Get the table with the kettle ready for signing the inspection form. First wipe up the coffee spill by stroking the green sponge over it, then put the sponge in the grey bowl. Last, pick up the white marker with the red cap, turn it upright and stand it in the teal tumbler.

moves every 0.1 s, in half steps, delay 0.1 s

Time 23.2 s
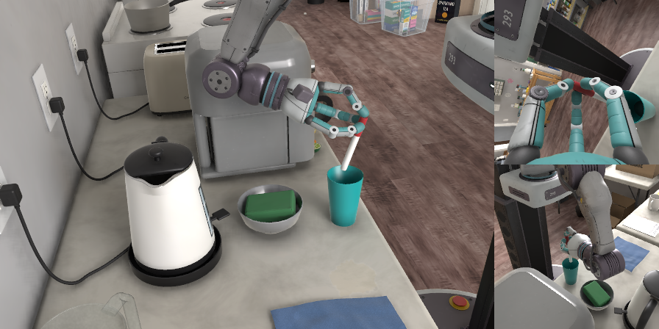C532 R537588418592530477470595505011t500489622i511507622m489506622e517524423

R499550501500500500500i486494492m514494492
R500550503i486494492m514494492
R500550503i486494492m514494492
R500548503i486494492m515494492
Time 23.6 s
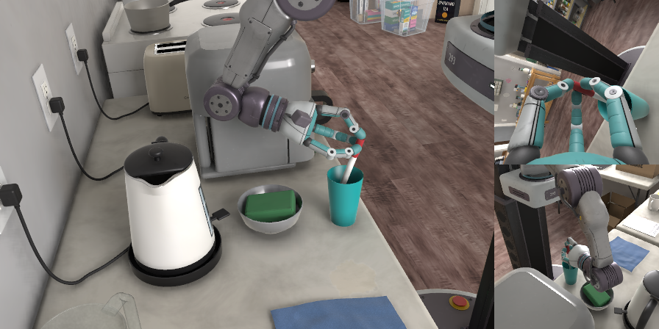C532 R536599418593530476471596504011t500489622i511507622m489506622e519538423

R499542501i486494492m515494492
R499536501i486494492m515494492
R500526500i486494492m515495492
R501514501i486494492m515495492
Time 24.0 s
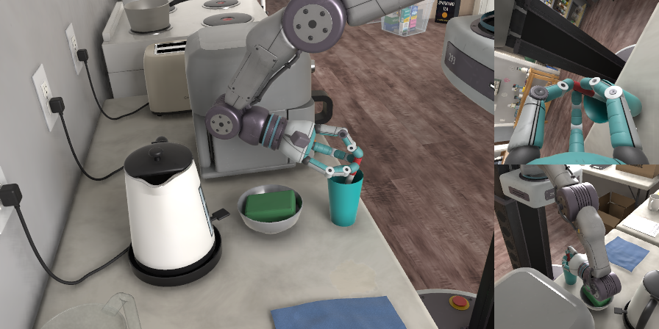C532 R536606418593530476471595504011t500489622i511507622m489506622e521546422

Ri486494492m515495492
Ri486494492m515495492
Ri486494492m515495492
Ri486494492m515495492
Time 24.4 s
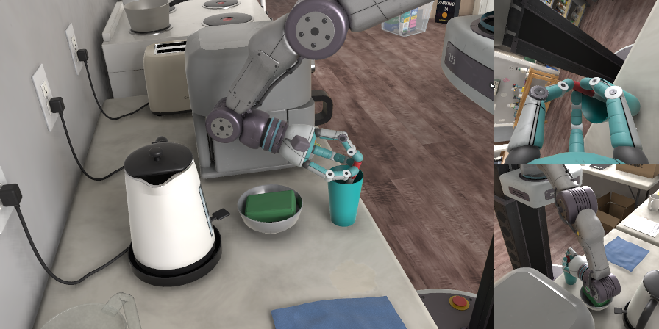C532 R536608418592530476470595505011t500489622i511507622m489506622e522549422

Rt500506497i489496494m511496494
Rt500502499i496498498m504499498
Rt500499500i501500500m499501500
Rt500497500i503501500m497501500
